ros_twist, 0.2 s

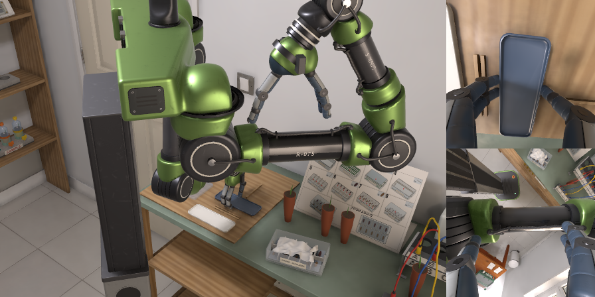R 245 -236 1645, 0 0 -100, 100 0 0, 126, tips 0 -75 146, 12 74 147, -12 74 147. L 305 472 877, 0 1 -100, 75 66 0, 61, tips 0 39 145, 12 -39 146, -12 -39 146. Base. Camera -67 -1083 2128, 17 83 -54, 98 -21 0

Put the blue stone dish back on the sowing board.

right_twist: {linear: {x: 0.000, y: 0.000, z: 0.000}, angular: {x: 0.00, y: 0.00, z: 0.00}}
right_gripper: {position: 0.126}
right_thumb: {thumb_x: 0.000, thumb_y: 0.000, thumb_z: 0.000}
right_index: {index_x: 0.000, index_y: 0.000, index_z: 0.000}
right_middle: {middle_x: 0.000, middle_y: 0.000, middle_z: 0.000}
left_twist: {linear: {x: 0.017, y: 0.007, z: 0.068}, angular: {x: 0.00, y: 0.01, z: -0.13}}
left_gripper: {position: 0.046}
left_thumb: {thumb_x: 0.000, thumb_y: 0.000, thumb_z: 0.000}
left_index: {index_x: 0.000, index_y: 0.000, index_z: 0.000}
left_middle: {middle_x: 0.000, middle_y: 0.000, middle_z: 0.000}
cmd_vel: {linear: {x: 0.000, y: 0.000}, angular: {z: 0.00}}
